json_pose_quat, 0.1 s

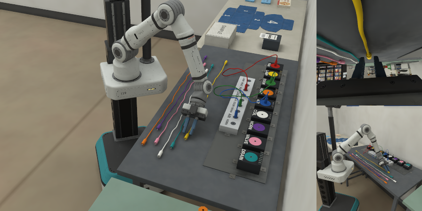R 598 175 25, 63 -52 -58, 64 77 -1, 21. Base. Camera 1651 -252 994, -78 21 -59, 26 96 0
{"arm": {"position": [0.598, 0.175, 0.025], "rotation": [0.432, 0.298, 0.837, -0.158], "gripper": 0.021}, "base": [0.000, 0.000, 0.000]}

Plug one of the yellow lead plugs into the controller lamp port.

{"arm": {"position": [0.600, 0.173, 0.018]}}
